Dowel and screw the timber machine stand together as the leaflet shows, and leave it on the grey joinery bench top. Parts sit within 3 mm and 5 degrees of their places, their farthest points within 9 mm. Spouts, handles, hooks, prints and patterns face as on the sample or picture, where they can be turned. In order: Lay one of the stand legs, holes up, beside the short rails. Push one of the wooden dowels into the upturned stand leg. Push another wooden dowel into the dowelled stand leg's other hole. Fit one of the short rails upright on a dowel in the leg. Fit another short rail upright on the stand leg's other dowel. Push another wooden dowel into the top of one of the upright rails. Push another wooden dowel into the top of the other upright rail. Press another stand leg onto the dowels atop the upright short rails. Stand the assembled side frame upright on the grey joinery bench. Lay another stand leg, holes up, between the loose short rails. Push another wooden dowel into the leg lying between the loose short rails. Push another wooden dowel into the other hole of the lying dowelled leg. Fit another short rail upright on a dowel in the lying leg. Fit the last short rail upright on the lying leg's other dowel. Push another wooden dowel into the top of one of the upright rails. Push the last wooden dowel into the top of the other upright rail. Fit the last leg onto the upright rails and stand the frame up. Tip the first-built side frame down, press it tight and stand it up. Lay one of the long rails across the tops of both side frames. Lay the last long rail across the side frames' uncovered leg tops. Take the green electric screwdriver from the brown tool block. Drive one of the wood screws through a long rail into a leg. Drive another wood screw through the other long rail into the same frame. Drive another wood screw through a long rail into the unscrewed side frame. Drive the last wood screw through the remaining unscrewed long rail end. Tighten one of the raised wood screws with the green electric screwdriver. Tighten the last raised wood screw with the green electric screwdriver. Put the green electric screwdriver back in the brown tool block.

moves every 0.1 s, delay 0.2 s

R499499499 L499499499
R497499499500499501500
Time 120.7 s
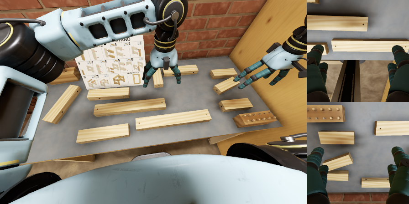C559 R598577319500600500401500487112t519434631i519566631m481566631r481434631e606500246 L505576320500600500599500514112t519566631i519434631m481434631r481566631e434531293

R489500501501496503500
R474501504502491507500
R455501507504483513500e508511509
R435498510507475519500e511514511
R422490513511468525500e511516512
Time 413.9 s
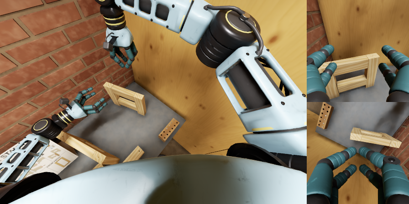C559 R470571340500600500402500521003t519490632i519509631m481510631r481490632e538532308 L428608321564511576577501436080t519548631i519452631m481452631r481548631e389586205

hold
hold
hold
hold
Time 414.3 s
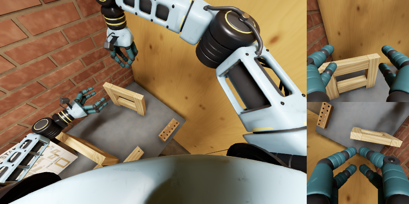C559 R470571340500600500402500521003t519490632i519509631m481510631r481490632e537532306 L428609321564511576577501436080t519548631i519452631m481452631r481548631e388586203

hold
hold
L499510506498499501500t500502500i500498500m500498500r500502500
L496521513497497502500
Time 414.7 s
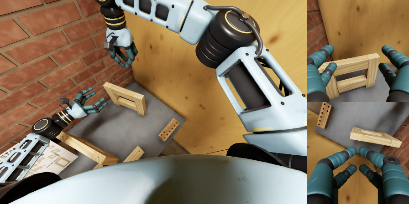C559 R470571340500600500402500521003t519490632i519509631m481510631r481490632e538532307 L428608321564511576577501436080t519548631i519452631m481452631r481548631e388586204

L491534522494495504500
L488543527492493505500
L486549531490492506500
L485551532490491506500
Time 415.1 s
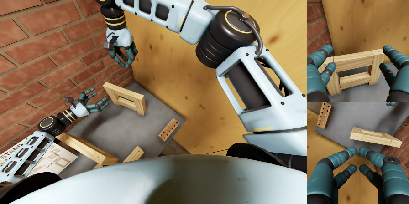C559 R470571340500600500402500521003t519490632i519509631m481510631r481490632e538532307 L425619328560517578579500439084t519550631i519450631m481450631r481550631e388589211

L485552532489491507500
L485552531489491507500e503508539
L486552530489491507500e506508541
L487553531489491507500e510509542
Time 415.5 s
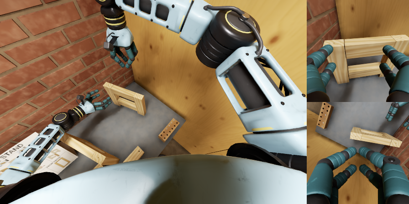C559 R470571340500600500402500521003t519490632i519509631m481510631r481490632e538532307 L420638339550531581585499447084t519550631i519450631m481450631r481550631e389594223

L489552532489491507500e515510545
L492549532490492507500e519509546
L497540528491493506500
L501530523493494504500
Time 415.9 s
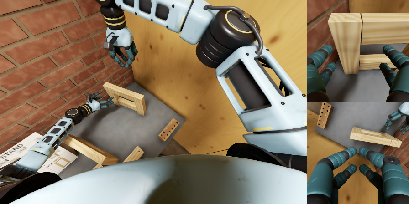C559 R470571340500600500402500521003t519490632i519509631m481510631r481490632e538531307 L415656351540544581590499456084t519550631i519450631m481450631r481550631e395598237

L502517514
hold
hold
hold
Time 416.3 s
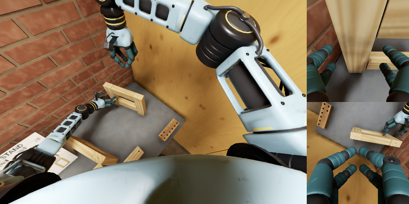C559 R470571340500600500402500521003t519490632i519509631m481510631r481490632e538531306 L415664357534550580592500461084t519550631i519450631m481450631r481550631e399599245

hold
hold
hold
L503499500
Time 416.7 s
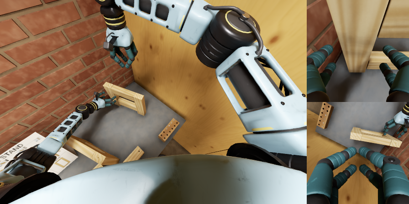C559 R470571340500600500402500521003t519490632i519509631m481510631r481490632e538531307 L415664357534550580592500461084t519550631i519450631m481450631r481550631e399599246

hold
hold
hold
L502503504500500501500
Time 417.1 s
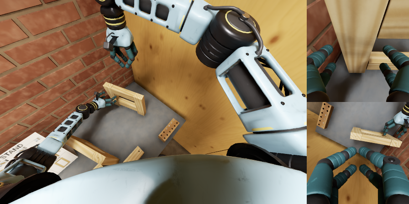C559 R470571340500600500402500521003t519490632i519509631m481510631r481490632e538531307 L415664357534550580592500461084t519550631i519450631m481450631r481550631e400599246

L503507510
L505510515
L507510517t500494500i500505500m500505500r500494500
L509510517t500488500i500511500m500512500r500488500
L508509515t500488500i500511500r500488500
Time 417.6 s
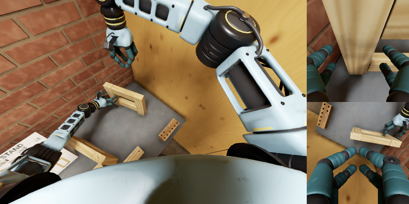C559 R470571340500600500402500521003t519490632i519509631m481510631r481490632e538531307 L416667361534550580592500461084t519550631i519450631m481450631r481550631e406601252

L506506509t500489500i500511500m500511500r500488500
L504502503t500495500i500504500m500504500r500495500
Lt500501500i500505500m500505500r500501500
Lt500491499i500515498m500515498r500486498
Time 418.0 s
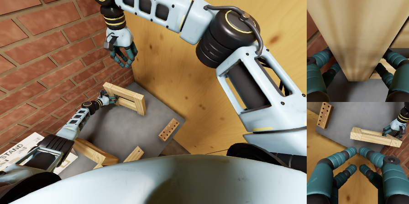C559 R470571340500600500402500521003t519490632i519509631m481510631r481490632e538531306 L418670366534550580592500461062t519538631i519460631m481461631r481539631e411601258

Lt500471492i500542486m500543486r500458486
Lt500456481i500559466m500560466r500439465
Lt500455480i500560463m500561463r500439462
Lt500461485i500556470m500556470r500444470
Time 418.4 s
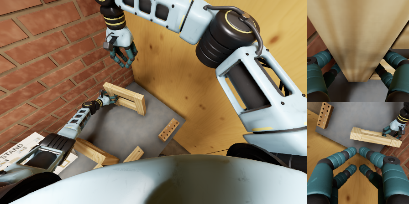C559 R470571340500600500402500521003t519490632i519509631m481510631r481490632e538531307 L418671366534550580592500461056t519536631i519463631m481464631r481536631e412601259

Lt500466489i500551477m500551477r500451477
Lt500471491i500545482m500545482r500456482
Lt500473493i500541485m500542485r500460485
L500494499t500476494i500538488m500538488r500463488
L500486500i500537488m500537488r500464488
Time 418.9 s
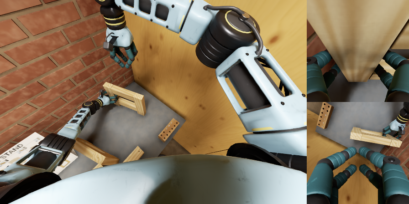C559 R470571340500600500402500521003t519490632i519509631m481510631r481490632e537531307 L418671366533550580592501461056t519535630i519463631m481463631r481536631e411601259

L501476500501501501500t500476495i500537489r500464489
L503468498503502501500m500538488r500464488
L505464495506504501500t500474494i500538488m500540487r500462488
L506463492511508503500
